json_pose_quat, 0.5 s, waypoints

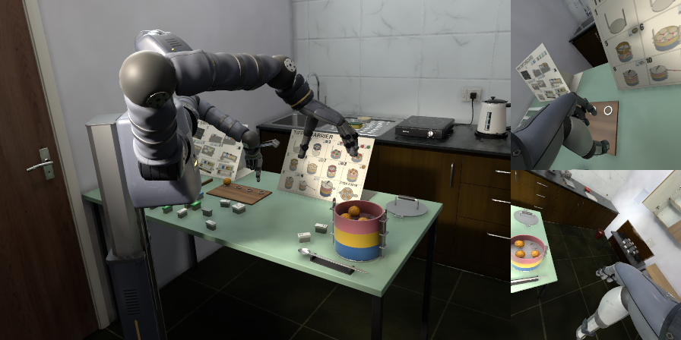R 463 -270 464, 0 0 -100, 100 0 0, 96, tips 15 -12 123, 21 106 124, 4 106 125, -13 107 122, -28 104 102. L 342 523 125, 0 0 -100, -12 -99 0, 34, tips 15 -13 125, 15 -81 126, 7 -43 74, -10 -40 66, -22 -39 59. Base. Camera 246 -1203 764, 5 94 -33, 100 -7 -7
{"right": {"position": [0.463, -0.270, 0.464], "rotation": [0.000, -0.707, -0.707, 0.000], "gripper": 0.096, "thumb": [0.015, -0.012, 0.123], "index": [0.021, 0.106, 0.124], "middle": [0.004, 0.106, 0.125], "ring": [-0.013, 0.107, 0.122], "little": [-0.028, 0.104, 0.102]}, "left": {"position": [0.342, 0.523, 0.125], "rotation": [0.002, 0.998, -0.060, 0.003], "gripper": 0.034, "thumb": [0.015, -0.013, 0.125], "index": [0.015, -0.081, 0.126], "middle": [0.007, -0.043, 0.074], "ring": [-0.010, -0.040, 0.066], "little": [-0.022, -0.039, 0.059]}, "base": [0.000, 0.000, 0.000]}

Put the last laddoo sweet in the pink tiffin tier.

{"left": {"position": [0.237, 0.681, 0.088], "rotation": [-0.002, 0.979, 0.204, 0.001], "gripper": 0.035, "thumb": [0.015, -0.012, 0.125], "little": [-0.021, -0.039, 0.059]}}
